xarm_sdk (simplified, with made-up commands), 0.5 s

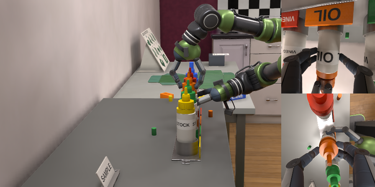R 445 -102 167, -3 0 -100, -100 5 3, 38, tips 0 -28 145, 12 28 146, -12 28 146. L 437 -100 103, 89 -27 -37, 29 96 0, 50, tips 0 34 145, 12 -34 146, -12 -33 147. Base. Camera 394 1327 483, 15 -96 -23, -99 -14 -3
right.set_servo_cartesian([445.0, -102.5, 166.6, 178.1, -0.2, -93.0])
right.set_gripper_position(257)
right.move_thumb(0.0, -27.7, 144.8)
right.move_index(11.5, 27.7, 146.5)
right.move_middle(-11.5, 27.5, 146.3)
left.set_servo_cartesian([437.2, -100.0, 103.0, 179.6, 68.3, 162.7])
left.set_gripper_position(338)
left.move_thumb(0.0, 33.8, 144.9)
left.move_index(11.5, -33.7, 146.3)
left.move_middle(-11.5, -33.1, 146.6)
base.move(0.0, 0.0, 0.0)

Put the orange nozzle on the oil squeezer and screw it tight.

right.set_servo_cartesian([444.9, -102.9, 166.0, 178.0, -0.1, -123.3])
right.set_gripper_position(156)
right.move_thumb(0.0, -15.5, 141.8)
right.move_index(11.5, 15.7, 143.5)
right.move_middle(-11.5, 16.4, 144.3)
left.set_servo_cartesian([436.9, -100.1, 102.1, 179.4, 68.2, 171.4])
left.set_gripper_position(237)
left.move_thumb(0.0, 20.4, 142.3)
left.move_index(11.5, -21.6, 144.3)
left.move_middle(-11.5, -21.1, 143.6)
base.move(-0.1, 0.2, 0.0)
